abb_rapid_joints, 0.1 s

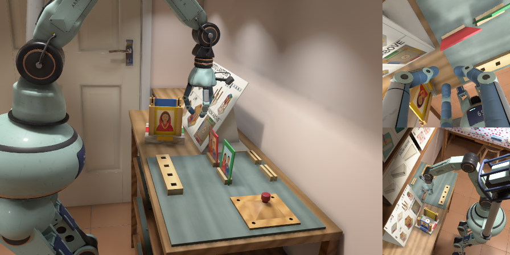R joints -1 21 108 -1 44 149, 456 6 175, 0 -1 -100, -84 -54 0, 32, tips 0 -24 147, 21 12 147, -21 12 147. Torso joints 290. Base. Camera 127 -1054 533, 26 90 -35, 97 -25 6
MoveAbsJ [-0.9,21.3,107.8,-0.6,44.1,149.0], vmax, fine, tool0;
g_MoveTo 31.5;
Set_thumb [0.0,-23.8,146.6];
Set_index [20.6,11.8,146.6];
Set_middle [-20.6,11.9,146.8];
Set_torso [289.6];
Set_base [0.0,0.0,0.0];

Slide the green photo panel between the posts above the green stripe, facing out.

MoveAbsJ [4.4,23.5,105.2,-0.2,44.2,152.4], vmax, fine, tool0;
g_MoveTo 31.6;
Set_thumb [0.0,-23.4,146.5];
Set_index [20.8,11.8,146.6];
Set_middle [-20.8,11.9,146.8];
